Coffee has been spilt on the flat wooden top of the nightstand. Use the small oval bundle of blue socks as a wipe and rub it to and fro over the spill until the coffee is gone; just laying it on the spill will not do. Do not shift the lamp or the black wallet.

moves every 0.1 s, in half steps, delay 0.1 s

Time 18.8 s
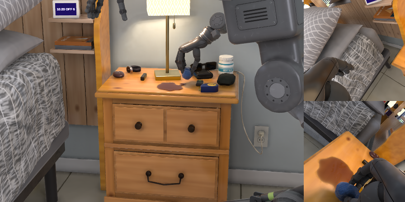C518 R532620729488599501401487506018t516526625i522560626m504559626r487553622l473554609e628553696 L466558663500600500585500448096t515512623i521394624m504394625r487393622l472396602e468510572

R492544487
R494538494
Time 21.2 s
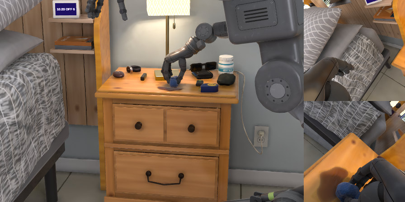C518 R516629724488599501401488506019t515525625i522559626m504558626r487553622l473554609e616563694 L466557663500600500585500448096t515512623i521394624m504394625r487393622l472396602e468510572

R425504499
R453504497
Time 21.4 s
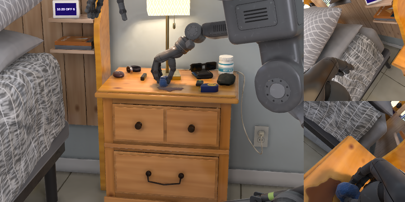C518 R506629724488599501401488506019t515525625i522559626m504558626r487553622l473554609e607566694 L465558663500600500585500448096t515512623i521394624m504394625r487393622l472396602e468510572

R490502493
R524504485
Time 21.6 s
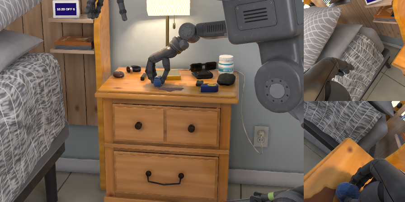C518 R502628725488599501401488506019t515525625i522559626m504558626r487553622l473554609e601567693 L465558663500600500585500448096t515512623i521394624m504394625r487393622l472396602e468510572

R559504475
R582504467
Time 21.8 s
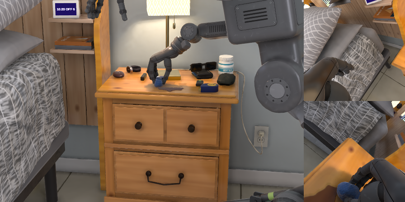C518 R505629723488599501401488506019t515526625i522560626m504559626r487553622l473554609e604567693 L466558663500600500585500448096t515512623i521394624m504394625r487393622l472396602e468510572

R594504463
R592504462
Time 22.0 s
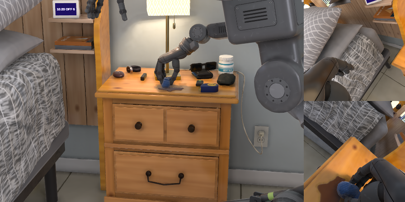C518 R514629720487599501401487506018t515526625i522560626m504559626r487553622l473554609e612566693 L466558663500600500585500448096t515512623i521394624m504394625r487393622l472396602e468510572

R575506470 L499498497
R548504480
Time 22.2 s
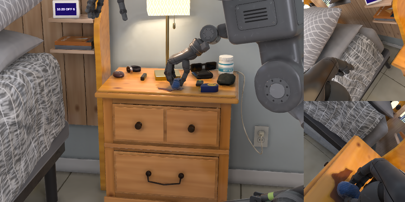C518 R523629716487599501401487506018t515526625i522560626m504559626r487553622l473554609e622562693 L466558663500600500585500448096t515512623i521394624m504394625r487393622l472396602e468510572

R513504487
R478504495
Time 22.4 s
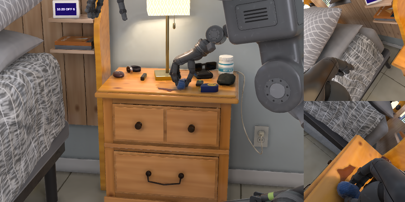C518 R526628715487599501401487506018t515526625i522560626m504559626r487553622l473554609e627560693 L465558663500600500585500448096t515512623i521394624m504394625r487393622l472396602e468510572

R444504499
R418502501
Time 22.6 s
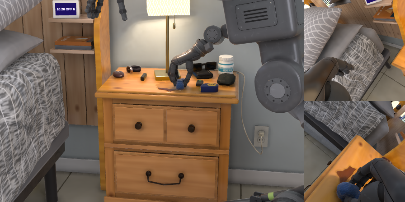C518 R523629715487599501401487506019t515526625i522560626m504559626r487553622l473554609e625561693 L465558663500600500585500448096t515512623i521394624m504394625r487393622l472396602e468510572

R403504500
R406504499 L501500498
